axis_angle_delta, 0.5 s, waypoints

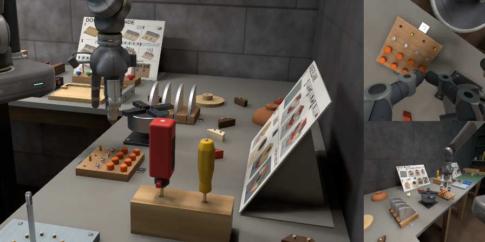R 472 96 136, -1 1 -100, -82 58 2, 1, tips 0 -13 175, 30 99 174, 0 11 177, -30 97 175. Camera 1241 -630 478, -57 76 -33, 80 61 3

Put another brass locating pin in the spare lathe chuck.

position: -0.4 12.4 2.5; rotation: 0.71 0.63 0.30 1.6; gripper: 0.0; thumb: 0.0 0.8 -0.3; index: 0.0 -0.4 0.2; middle: 0.0 -1.3 -0.6; ring: 0.0 -0.3 0.1
